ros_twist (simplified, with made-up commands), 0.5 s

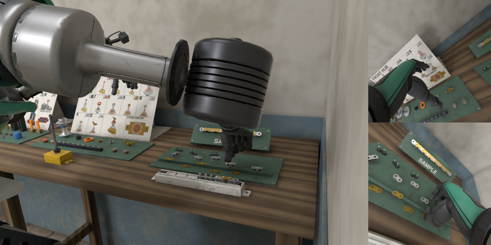R 519 -381 34, 0 0 -100, 100 1 0, 7, tips 17 31 106, 18 63 108, 6 43 74, -10 40 66, -22 40 59. L 589 24 223, 0 0 -100, -100 0 0, 96, tips 15 12 123, 21 -106 124, 4 -106 125, -13 -107 122, -28 -104 102. Base. Camera -210 -598 370, 86 43 -28, 43 -90 -6

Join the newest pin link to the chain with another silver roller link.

right_twist: {linear: {x: 0.021, y: -0.007, z: -0.016}, angular: {x: 0.00, y: 0.00, z: 0.00}}
right_gripper: {position: 0.007}
right_thumb: {thumb_x: 0.000, thumb_y: 0.000, thumb_z: 0.000}
right_index: {index_x: 0.000, index_y: 0.000, index_z: 0.000}
right_middle: {middle_x: 0.000, middle_y: 0.000, middle_z: 0.000}
right_ring: {ring_x: 0.000, ring_y: 0.000, ring_z: 0.000}
right_little: {little_x: 0.002, little_y: -0.002, little_z: 0.002}
left_twist: {linear: {x: 0.000, y: 0.000, z: 0.000}, angular: {x: 0.00, y: 0.00, z: 0.00}}
left_gripper: {position: 0.096}
left_thumb: {thumb_x: 0.000, thumb_y: 0.000, thumb_z: 0.000}
left_index: {index_x: 0.000, index_y: 0.000, index_z: 0.000}
left_middle: {middle_x: 0.000, middle_y: 0.000, middle_z: 0.000}
left_ring: {ring_x: 0.000, ring_y: 0.000, ring_z: 0.000}
left_little: {little_x: 0.000, little_y: 0.000, little_z: 0.000}
cmd_vel: {linear: {x: 0.000, y: 0.000}, angular: {z: 0.000}}
